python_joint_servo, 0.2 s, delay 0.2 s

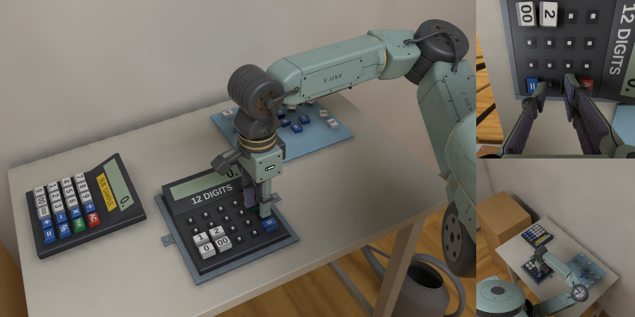R joints 29 104 -76 124 -68 93 4, 522 223 871, -4 0 -100, 100 6 -4, 26. Torso joints 569. Base. Camera -9 459 1510, 70 -26 -67, -38 -92 -4
arm.servo_j([0.499, 1.818, -1.327, 2.162, -1.191, 1.625, 0.072])
arm.gripper.move(0.026)
torso.move(0.569)
base.move(0.000, 0.000, 0.000)

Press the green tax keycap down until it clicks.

arm.servo_j([0.495, 1.803, -1.359, 2.165, -1.208, 1.613, 0.069])
arm.gripper.move(0.027)
torso.move(0.568)
base.move(0.000, 0.000, 0.001)
